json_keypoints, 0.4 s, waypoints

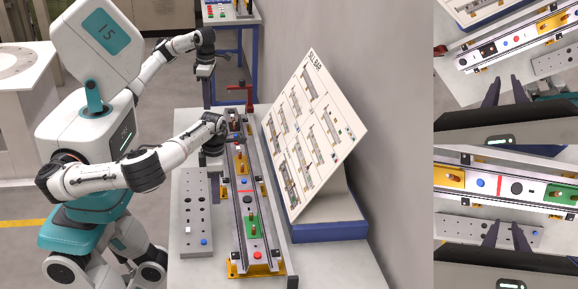R 433 -35 101, 1 0 -100, 24 -97 0, 34. L 337 350 213, 0 0 -100, 0 -100 0, 30. Base. Camera 648 -1070 982, -16 82 -55, 98 18 -3
{"right": {"points": [432.1, -34.6, 220.7, 426.9, -8.7, 100.6, 439.7, -60.8, 100.8]}, "left": {"points": [336.9, 351.0, 333.2, 337.4, 325.4, 213.3, 337.4, 375.4, 213.1]}, "base": [0.0, 0.0, 0.000]}

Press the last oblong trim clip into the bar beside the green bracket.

{"right": {"points": [369.5, -116.3, 185.2, 363.2, -91.0, 65.0, 376.0, -143.1, 65.4]}, "left": {"points": [336.8, 350.8, 333.2, 337.4, 325.5, 213.3, 337.4, 375.4, 213.1]}, "base": [-0.1, 0.0, 0.000]}
